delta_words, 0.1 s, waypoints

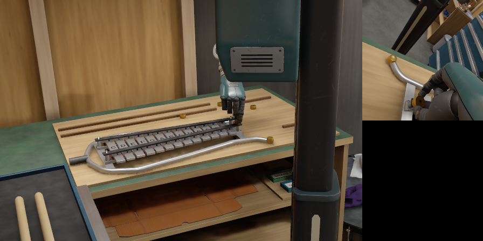R 151 624 1580, 1 100 -2, 7 -3 -100, 6, tips 13 32 124, 15 62 125, 7 45 63, -10 43 56, -22 42 51. Base. Camera 692, -2 37 93, 100 5 0

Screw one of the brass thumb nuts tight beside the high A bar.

R up 1 away 2 cw 25 close 6t507523491i505475489m500500500r500499500l501499501 B500500500
